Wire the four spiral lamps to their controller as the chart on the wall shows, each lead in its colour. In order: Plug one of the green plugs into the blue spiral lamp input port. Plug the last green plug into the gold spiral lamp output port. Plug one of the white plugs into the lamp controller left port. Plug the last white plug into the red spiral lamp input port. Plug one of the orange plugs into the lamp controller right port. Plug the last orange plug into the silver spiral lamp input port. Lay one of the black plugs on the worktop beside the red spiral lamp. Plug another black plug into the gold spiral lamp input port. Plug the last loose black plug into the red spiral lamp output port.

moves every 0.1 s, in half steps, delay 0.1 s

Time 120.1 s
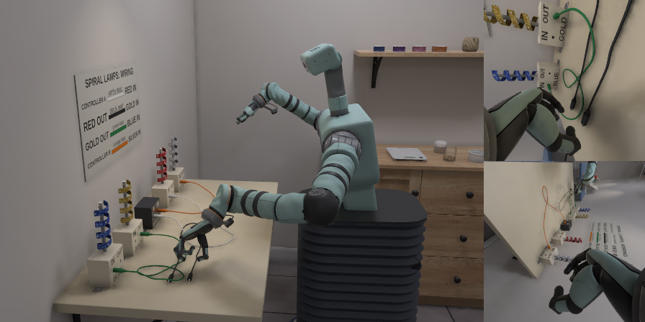C517 R494607757436572528459500409015t514520591i514559592m505536562e591610775 L461657532498580440600500496018t514482591i514441591m505464563e544609512

Lt500496499i501505499m500500498
Lt500499500i500501500m500500499
Lt501496499i501503499m500500499
Lt500500501i499497501m500500501
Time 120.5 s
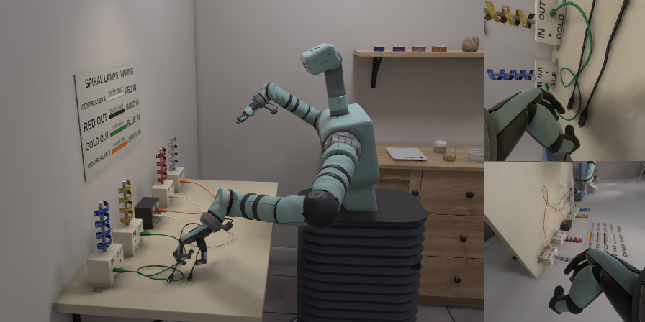C517 R494607757436572528459500409015t514520591i514559592m505536562e591610775 L461659531497580440600500496014t514480590i515444591m505464561e544610513

hold
hold
L503512494501502501500t500499500i500501500
L503528489t501496498i501505498m500500499
L501532490t500498500i500502500m500499500
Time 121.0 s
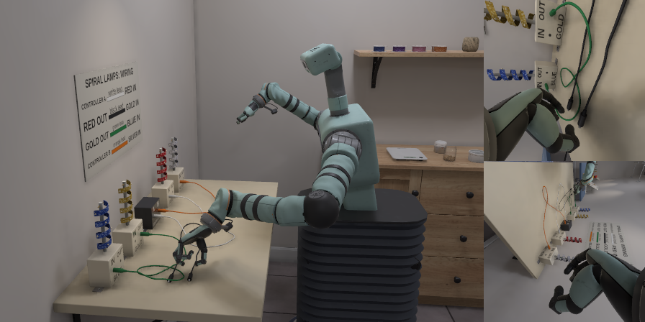C517 R494607757436572528459500409015t514520591i514559592m505536562e591610775 L461660531497580440600500495015t514480591i514441592m505464562e545610512

L501532493500502500500t500496499i500503499m500500499
L503526497t501492497i501507497m500500498
L503516500t500501500i500501500m500500501
L501506501t501498499i501504499m500500499
